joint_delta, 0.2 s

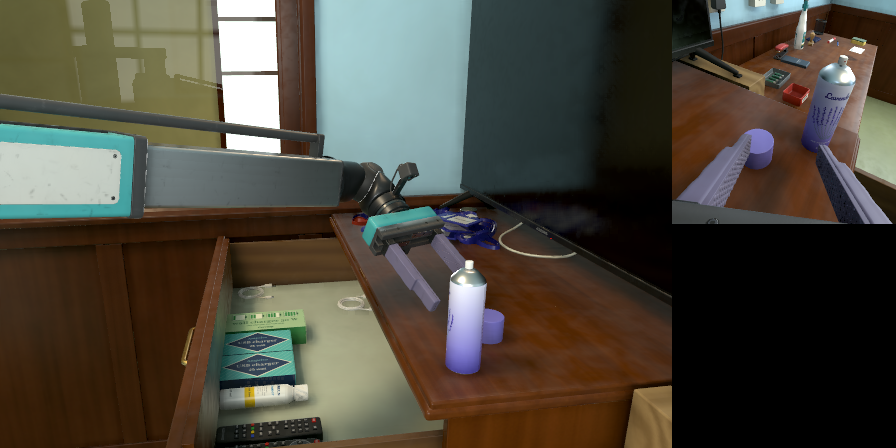R joints 9 80 314 -59 -96 -74, 773 -346 885, -33 -81 -49, -93 38 -1, 78. Torso joints 641. Camera 90 -639 1205, 77 58 -28, 60 -80 -1

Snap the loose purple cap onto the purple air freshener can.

R507513537548493500500
